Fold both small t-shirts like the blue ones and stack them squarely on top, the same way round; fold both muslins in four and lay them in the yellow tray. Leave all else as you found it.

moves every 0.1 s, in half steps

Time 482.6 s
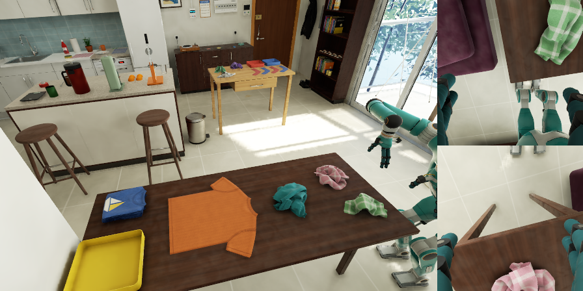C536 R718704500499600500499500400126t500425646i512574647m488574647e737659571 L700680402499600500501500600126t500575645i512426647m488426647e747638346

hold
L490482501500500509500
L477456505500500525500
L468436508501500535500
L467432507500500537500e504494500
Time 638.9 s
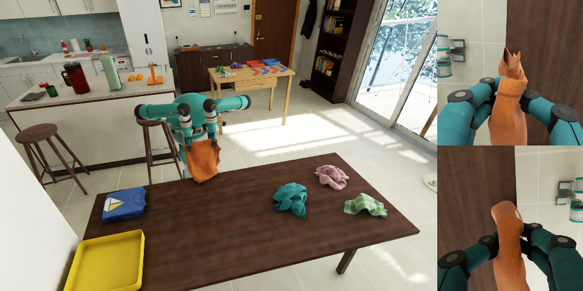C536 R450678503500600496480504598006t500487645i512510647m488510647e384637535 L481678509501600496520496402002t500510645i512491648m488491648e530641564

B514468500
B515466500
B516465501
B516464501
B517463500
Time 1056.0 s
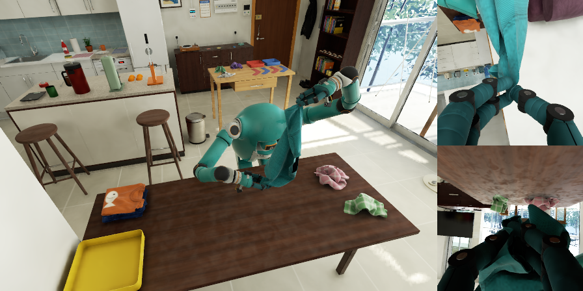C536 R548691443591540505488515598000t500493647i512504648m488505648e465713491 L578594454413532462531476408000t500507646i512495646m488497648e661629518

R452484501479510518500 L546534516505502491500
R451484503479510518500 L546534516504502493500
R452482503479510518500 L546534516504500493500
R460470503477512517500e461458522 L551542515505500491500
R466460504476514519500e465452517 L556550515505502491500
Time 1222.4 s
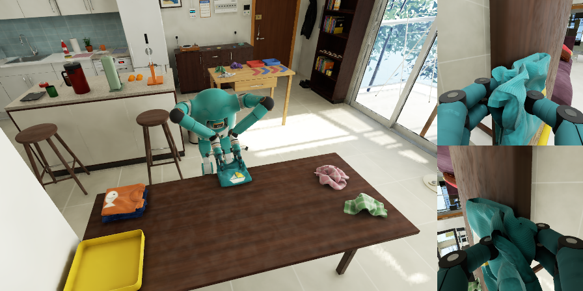C536 R495733518521554418489584553009t500490644i512517646m488515645e430652550 L523733524513553416511415448009t500514644i512488646m488489645e570652580

R500496500t500507497i500492497 L500496500
R500496500t500508497i500491497m500493498 Lt500490496
Ri500491497 L499498502
R499498502i500492498 L499498502
R499498502t500508496m500493498 L499498502
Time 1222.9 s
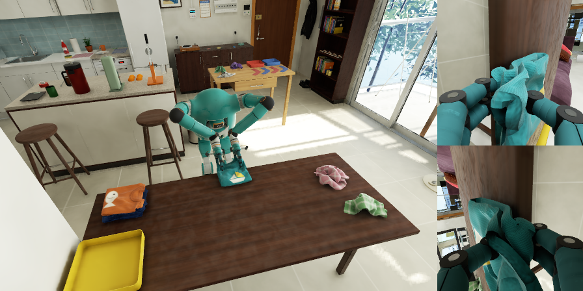C536 R495732519521553418489585552006t500491644i512514645m488514645e430651550 L523732524514553416511415448008t500514644i512488645m488490645e571651580

R499498502t500509496i500492498 L500498504
R500498504m500493498 L500498504
R500498504 L498498504
R500498504 L499498502
Rm500493498 L499498502i500508497
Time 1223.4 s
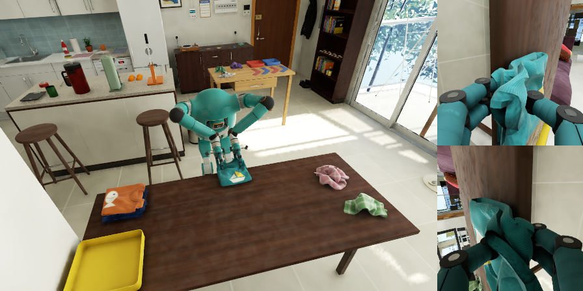C536 R495732520521553418489585552006t500490644i512513646m488514645e430651550 L523732525514553416511415448008t500514644i512488646m488490645e571651580

L501500503
R500502500i500492497
Rt500510496
L500502500
hold
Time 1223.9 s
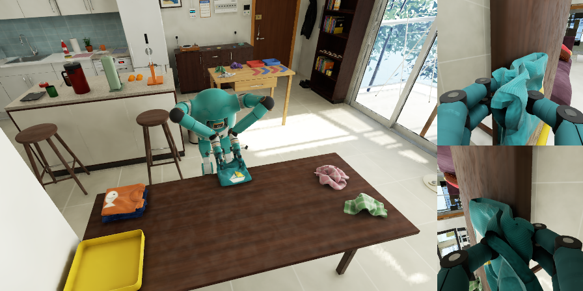C536 R495732520521553418489585552006t500490644i512513646m488514646e430651550 L523732525514553416511415448008t500514644i512489645m488490645e571651580

R499502502m500492497
hold
R500502500 L499502502e494496499
R500502500
hold
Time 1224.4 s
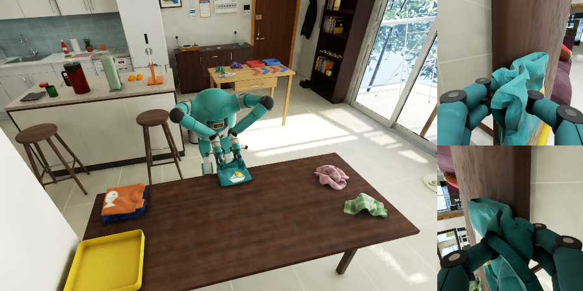C536 R495732520521553418489585552006t500490644i512513646m488514645e430651550 L522732526514553416511415448008t500514644i512489645m488490645e570651580

hold
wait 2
R501482494504500502500 L501484494504498500500
R503466490507502504500 L503466490509498500500
R502456488508504502500 L501456489509498500500
R502458488510502503500 L501458489509496500500e506462519
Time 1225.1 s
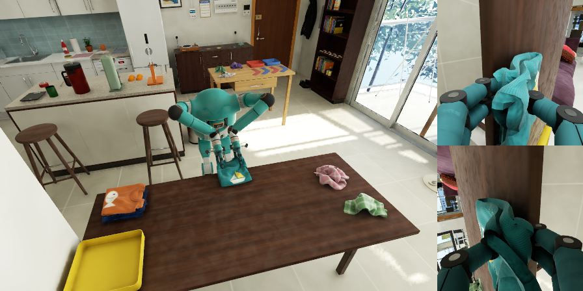C536 R495727518519557420489582555006t500490644i512513646m488513645e428646552 L523727524515557419511418444008t500514644i512489645m488490645e572646583

R502458488510502503500 L502458488509496500500e503460520
R502456488510502503500 L502456488511498501500
R501448485518502505500 L503450486519498503500e523478524
R502440483526502507500e470470518 L504442484528498504500e527478529
R503436481530502507500e469478515 L505436482531500506500e519472528
